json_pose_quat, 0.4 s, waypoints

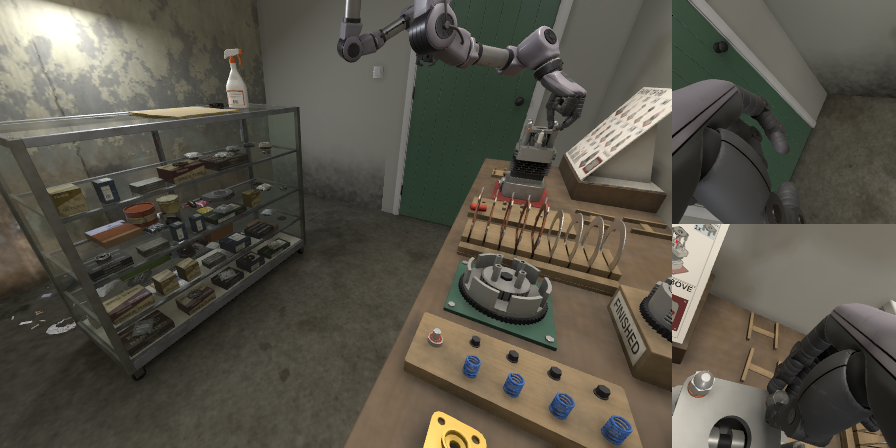R 395 -411 1031, 0 1 -100, 35 -94 -1, 6, tips 13 35 124, 21 57 126, 5 55 125, -12 43 56, -28 39 51. L 431 315 1196, 0 0 -100, -100 0 0, 13, tips 15 -27 109, 23 -66 110, 5 -43 74, -11 -40 66, -27 -37 59. Base. Camera -475 -995 1143, 29 84 -46, 94 -33 1
{"right": {"position": [0.395, -0.411, 1.031], "rotation": [0.004, -0.984, -0.180, 0.000], "gripper": 0.006, "thumb": [0.013, 0.035, 0.124], "index": [0.021, 0.057, 0.126], "middle": [0.005, 0.055, 0.125], "ring": [-0.012, 0.043, 0.056], "little": [-0.028, 0.039, 0.051]}, "left": {"position": [0.431, 0.315, 1.196], "rotation": [0.001, 0.708, -0.706, -0.001], "gripper": 0.013, "thumb": [0.015, -0.027, 0.109], "index": [0.023, -0.066, 0.110], "middle": [0.005, -0.043, 0.074], "ring": [-0.011, -0.040, 0.066], "little": [-0.027, -0.037, 0.059]}, "base": [0.000, 0.000, 0.000]}

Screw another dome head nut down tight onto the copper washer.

{"right": {"position": [0.396, -0.410, 1.032], "rotation": [-0.001, -0.997, -0.079, 0.003], "gripper": 0.000, "thumb": [0.018, 0.054, 0.117], "index": [0.020, 0.041, 0.120], "middle": [0.005, 0.048, 0.122], "little": [-0.028, 0.040, 0.050]}, "left": {"rotation": [0.001, 0.708, -0.706, 0.000], "thumb": [0.015, -0.027, 0.108], "ring": [-0.012, -0.040, 0.065], "little": [-0.027, -0.038, 0.059]}}
